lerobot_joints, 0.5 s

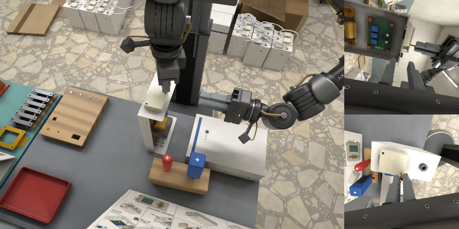R joints 114 -5 -110 91 -69 23 75, 488 22 312, 1 -2 -100, -93 -36 -1, 8. L joints 69 52 -108 100 13 45 -27, 472 129 260, -6 -100 0, 0 0 100, 26. Torso joints 880. Base. Camera 849 121 794, -50 -11 -86, -22 98 0
{"right_j1.pos": 114.2, "right_j2.pos": -5.3, "right_j3.pos": -109.6, "right_j4.pos": 91.0, "right_j5.pos": -69.1, "right_j6.pos": 23.0, "right_j7.pos": 74.9, "right_grip.pos": 7, "left_j1.pos": 69.2, "left_j2.pos": 51.7, "left_j3.pos": -108.2, "left_j4.pos": 99.8, "left_j5.pos": 12.7, "left_j6.pos": 45.5, "left_j7.pos": -26.9, "left_grip.pos": 24, "t1.pos": 880.4, "forward.pos": 0.0, "left.pos": 0.0, "turn_left.pos": 0.0}

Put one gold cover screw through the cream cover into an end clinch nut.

{"right_j1.pos": 112.7, "right_j2.pos": -5.6, "right_j3.pos": -110.2, "right_j4.pos": 91.0, "right_j5.pos": -68.6, "right_j6.pos": 21.5, "right_j7.pos": 75.1, "right_grip.pos": 0, "left_j1.pos": 69.1, "left_j2.pos": 51.7, "left_j3.pos": -108.2, "left_j4.pos": 99.8, "left_j5.pos": 12.7, "left_j6.pos": 45.5, "left_j7.pos": -26.8, "left_grip.pos": 24, "t1.pos": 880.4, "forward.pos": 0.0, "left.pos": 0.0, "turn_left.pos": 0.0}
